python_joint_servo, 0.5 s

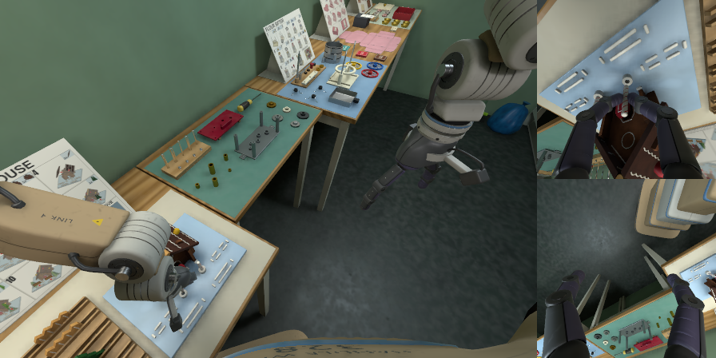R joints 133 53 -121 132 -77 22 68, 295 -332 311, 0 0 -100, -11 99 0, 123, tips 0 -70 146, 0 70 147. L joints 85 4 -125 109 -65 -30 119, 317 143 70, 25 6 -97, -24 97 0, 3, tips 0 9 147, 0 -11 147. Torso joints 658. Base. Camera 91 -22 673, 63 -17 -76, -26 -97 0
right.servo_j([2.326, 0.925, -2.105, 2.302, -1.352, 0.379, 1.186])
right.gripper.move(0.123)
right.move_thumb(0.000, -0.070, 0.146)
right.move_index(0.000, 0.070, 0.147)
left.servo_j([1.478, 0.076, -2.186, 1.908, -1.133, -0.518, 2.072])
left.gripper.move(0.003)
left.move_thumb(0.000, 0.009, 0.147)
left.move_index(0.000, -0.011, 0.147)
torso.move(0.658)
base.move(0.000, 0.000, 0.000)

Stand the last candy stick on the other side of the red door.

left.servo_j([1.476, 0.085, -2.189, 1.907, -1.126, -0.522, 2.061])
left.gripper.move(0.000)
left.move_thumb(0.000, 0.001, 0.144)
left.move_index(0.000, 0.000, 0.143)
